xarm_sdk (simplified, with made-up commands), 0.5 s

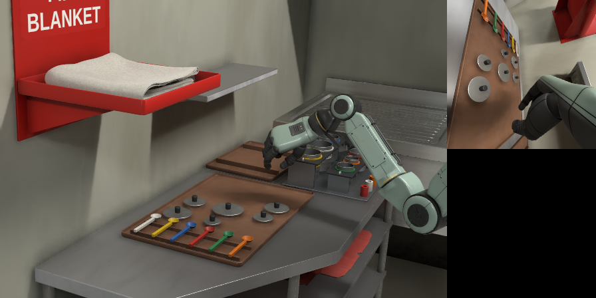R 514 474 114, 55 22 -81, -29 96 6, 14, tips 19 33 149, 21 79 150, 8 53 90, -14 49 80. Base. Camera -1286 713 716, 95 -5 -30, -3 -100 5
arm.set_servo_cartesian([514.1, 473.9, 113.7, 175.5, 36.0, -166.0])
arm.set_gripper_position(102)
arm.move_thumb(19.2, 32.8, 148.5)
arm.move_index(20.6, 78.8, 149.8)
arm.move_middle(8.3, 52.7, 90.1)
arm.move_ring(-13.6, 48.7, 79.7)
base.move(0.0, 0.0, 0.0)

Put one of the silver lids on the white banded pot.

arm.set_servo_cartesian([441.7, 570.7, 86.9, 173.2, 39.2, -167.2])
arm.move_thumb(19.3, 32.8, 148.6)
arm.move_index(20.4, 79.1, 149.8)
arm.move_middle(8.2, 52.6, 90.2)
arm.move_ring(-13.6, 49.0, 79.5)
base.move(-0.2, 0.0, 0.0)
